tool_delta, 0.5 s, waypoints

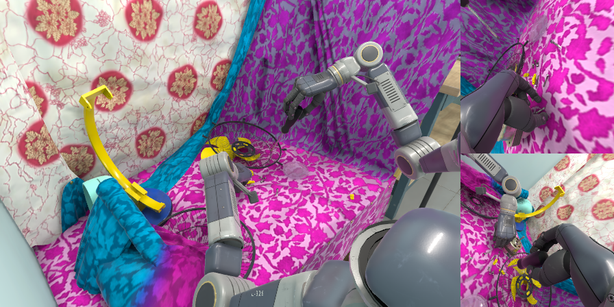R 178 441 787, -41 91 6, -87 -37 -33, 20, tips 16 28 124, 24 63 125, 6 64 125, -10 43 56, -21 38 54. L 4 658 700, -20 95 23, -64 5 -76, 11, tips 15 -28 125, 16 -63 126, 6 -44 74, -10 -40 66, -22 -39 60. Camera 675, -1 59 81, 100 2 0

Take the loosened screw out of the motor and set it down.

R500500500500500500485t501512496i499494498m500495498r500500499l501500500 L505499444500500500497t501497499i500500500m500500500r500500500l500500500
